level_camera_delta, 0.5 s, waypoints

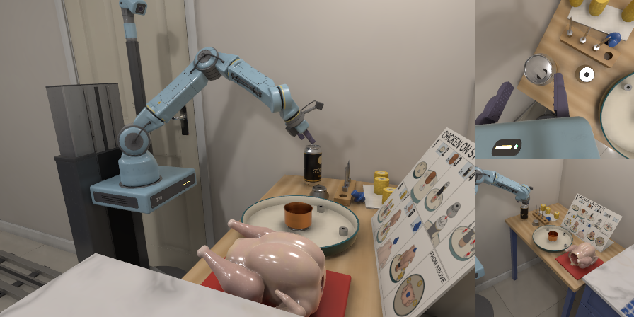R 247 220 1013, 59 79 16, 24 1 -97, 71. Base. Camera 401, -1 26 97, 100 5 0

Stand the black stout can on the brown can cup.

R527565508499499500500
